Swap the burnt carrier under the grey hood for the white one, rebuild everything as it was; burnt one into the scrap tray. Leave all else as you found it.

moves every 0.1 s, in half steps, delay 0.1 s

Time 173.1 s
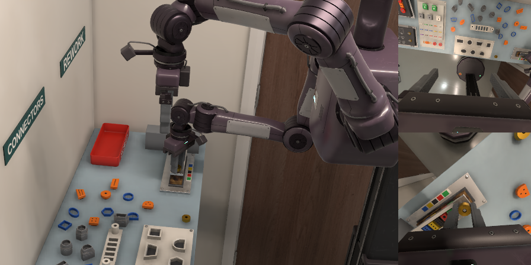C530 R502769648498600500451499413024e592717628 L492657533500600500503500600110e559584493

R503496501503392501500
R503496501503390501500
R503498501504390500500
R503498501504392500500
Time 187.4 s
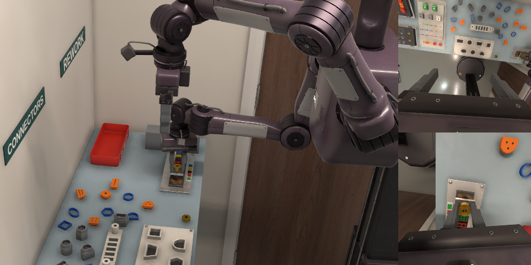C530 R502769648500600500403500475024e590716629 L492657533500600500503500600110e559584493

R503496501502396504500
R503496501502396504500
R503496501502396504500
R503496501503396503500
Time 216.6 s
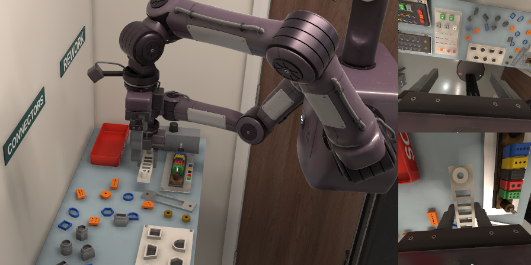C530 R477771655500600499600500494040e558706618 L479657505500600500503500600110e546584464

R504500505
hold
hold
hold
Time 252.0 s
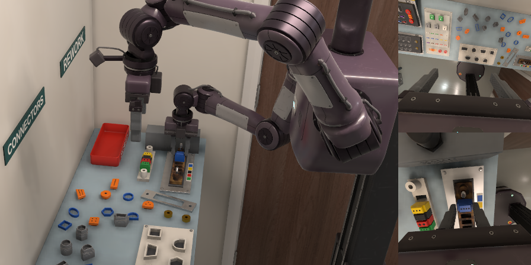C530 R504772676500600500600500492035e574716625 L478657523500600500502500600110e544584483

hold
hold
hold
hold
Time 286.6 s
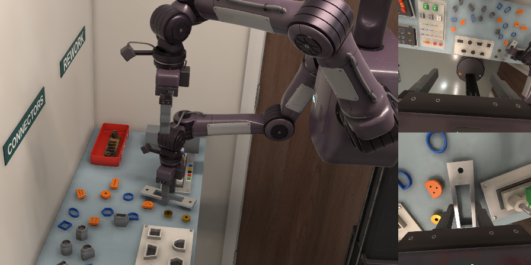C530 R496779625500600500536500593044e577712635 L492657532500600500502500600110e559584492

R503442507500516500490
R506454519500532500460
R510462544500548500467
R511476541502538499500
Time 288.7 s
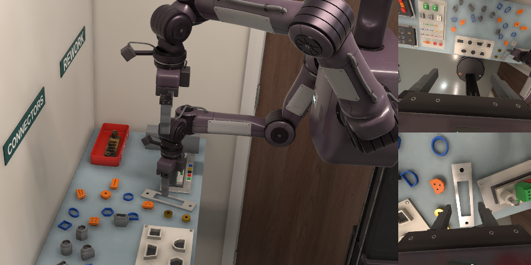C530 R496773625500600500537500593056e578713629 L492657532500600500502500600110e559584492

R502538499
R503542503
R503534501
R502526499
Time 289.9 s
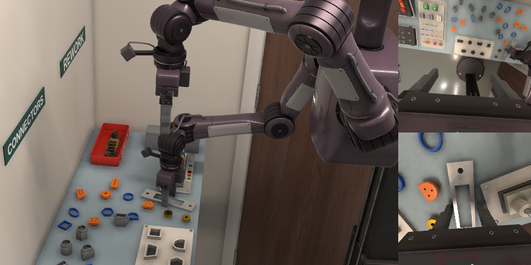C530 R496784625500600500537500593045e578712638 L492657532500600500502500600110e559584492

R502498499500500500490
R502498499500500500490
R502498499500500500490
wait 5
R504480498
R504462498
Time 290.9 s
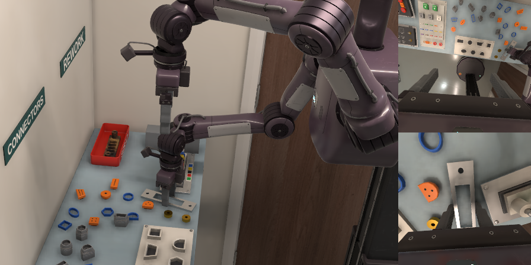C530 R496784625500600500537500593043e577712638 L492657532500600500502500600110e559584492

R501446497
R502438499500504500500
R503442507500516500500
R506454519500530500500
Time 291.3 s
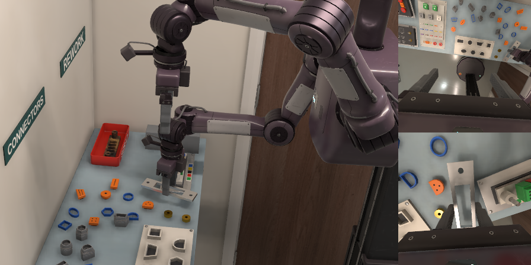C530 R496772626500600500540500592043e577713630 L492657532500600500502500600110e559584492

R510460544502546499500
R512464564502560499500
R514474574500564500500
R516482578500564500500
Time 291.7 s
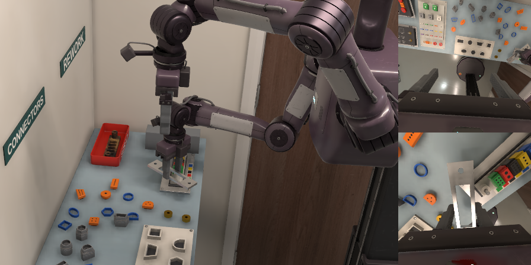C530 R498764636500600500571500570043e578713621 L492657532500600500502500600110e559584492

R517486580500564500500
R514490579501564502500
R514496579503562501500
R515500576502562499500
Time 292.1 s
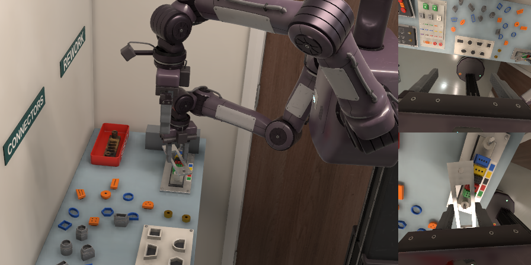C530 R501762654500600500596501528043e580714623 L492657532500600500502500600110e559584492

R513506562500552500500
R510510544500538500500
R507506521500520500500
hold
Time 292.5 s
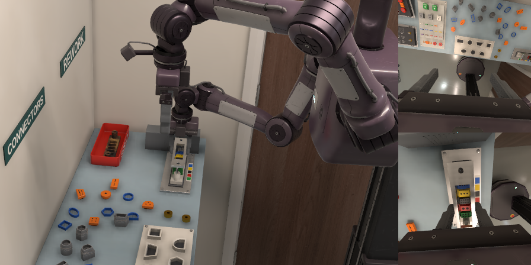C530 R504764666500600500600500492043e581714629 L492657532500600500502500600110e559584492

R501496497
R501496497
hold
hold
R502502499
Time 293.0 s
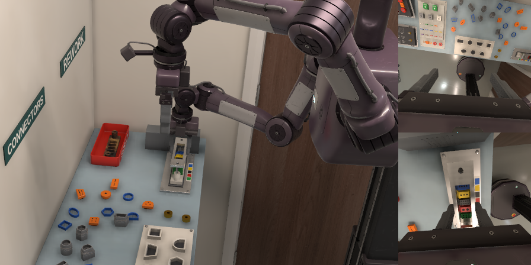C530 R504764666500600500600500492043e581714629 L492657532500600500502500600110e559584492

R502506499
R503506497
R503504497
R501504497
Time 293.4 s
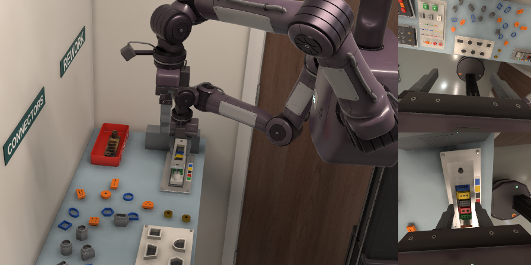C530 R504765666500600500600500492043e581714630 L492657532500600500502500600110e559584492

R502504499
R502502499
hold
hold
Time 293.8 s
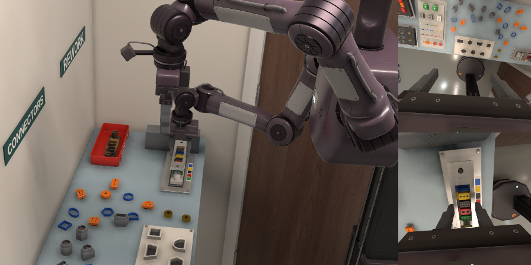C530 R503767666500600500600500492043e582714631 L492657532500600500502500600110e559584492

hold
R504506498
R504514498
R504514498
R502510499
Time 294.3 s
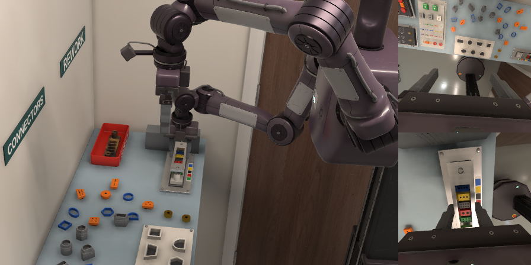C530 R504769666500600500600500492043e582714632 L492657532500600500502500600110e559584492

R504510498
R504508498
hold
hold
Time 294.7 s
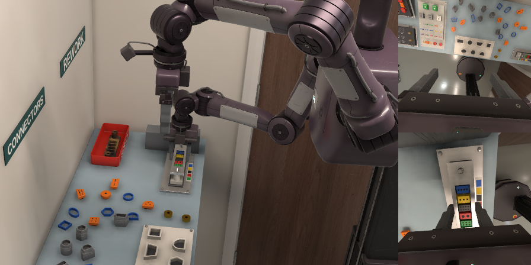C530 R504771666500600500600500492043e583715633 L492657532500600500502500600110e559584492

hold
R501498497502500499510
hold
hold
hold
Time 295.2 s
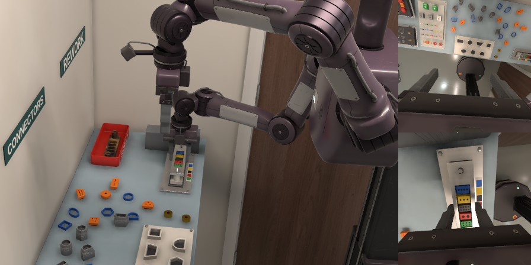C530 R504772666500600500600500492043e583714634 L492657532500600500502500600110e559584492

R502498499
hold
hold
hold
R504486498
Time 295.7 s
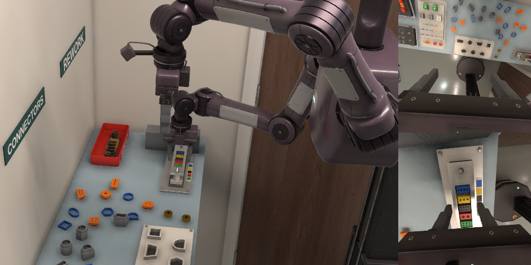C530 R504772666500600500600500492053e583714634 L492657532500600500502500600110e559584492

R502474495500498500485
R497468473501494502500
R497470447500490500500
R496480419500488500500
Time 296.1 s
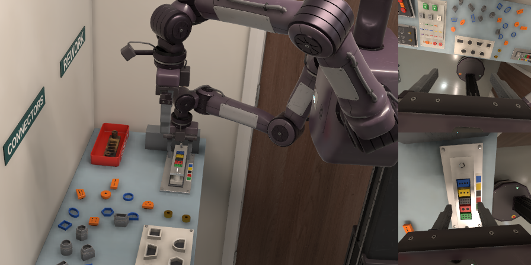C530 R503766661500600500600500496051e583715628 L492657532500600500502500600110e559584492

R491488397500488500500
R491496388500488500500
R489502389500488500500
R490508391498488501500
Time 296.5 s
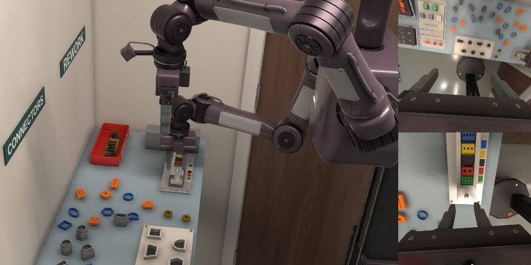C530 R501765640500600501600500505038e585715623 L492657532500600500502500600110e559584492

R490510391498488501500
R490516391500488500500
R491520397500488500500
R494528420498488501500
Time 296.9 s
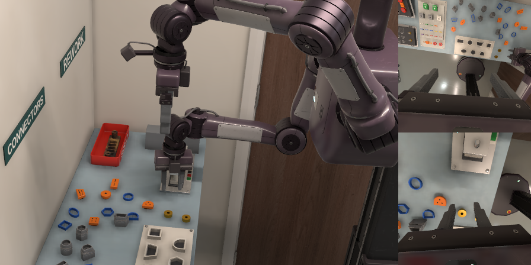C530 R498768616500600501599500514038e585715621 L492657532500600500502500600110e559584492

R496530445498490501500
R500518474500494500500
hold
hold
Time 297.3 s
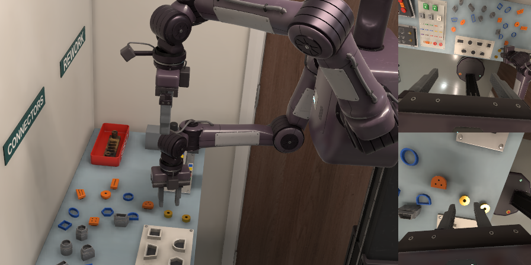C530 R497773606500600501598500520038e582715623 L492657532500600500502500600110e559584492

hold
hold
hold
R500500500
hold
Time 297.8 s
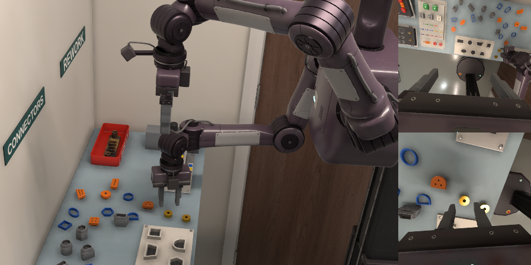C530 R497773606500600501598500520038e582715623 L492657532500600500502500600110e559584492

hold
hold
R503518503
R503538503498498501500
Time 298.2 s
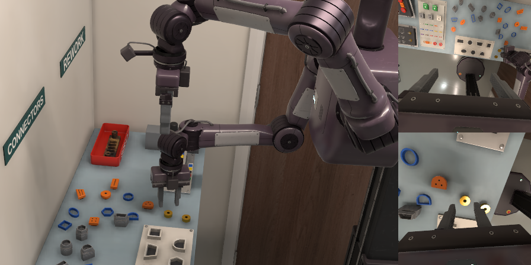C530 R496774606500600501598500520038e582715623 L492657532500600500502500600110e559584492

R502542504
R501536502500500500500
R501526502
R503514501
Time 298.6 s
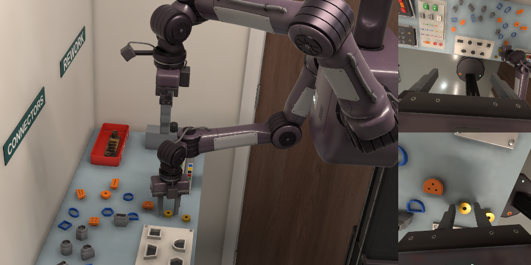C530 R497783606500600500598500521038e580714627 L492657532500600500502500600110e559584492

R504506500
hold
hold
R500498500500500500462
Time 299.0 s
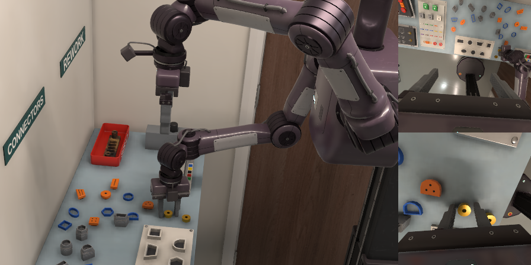C530 R497784606500600500598500521038e580714628 L492657532500600500502500600110e559584492

hold
R502498499
hold
hold
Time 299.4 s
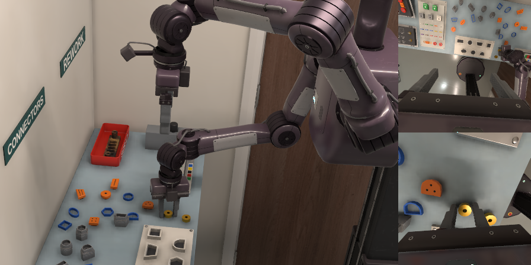C530 R496784606500600500598500521026e580714628 L492657532500600500502500600110e559584492

R503498501
hold
hold
R503480501
R502462499
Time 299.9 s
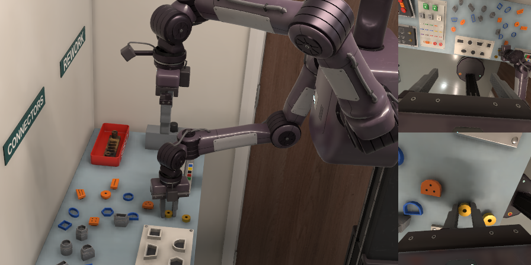C530 R497784607500600500598500521024e580714628 L492657532500600500502500600110e559584492

R502448499
R503440501500502500500
R504442514500514500500
R506450530500524500500
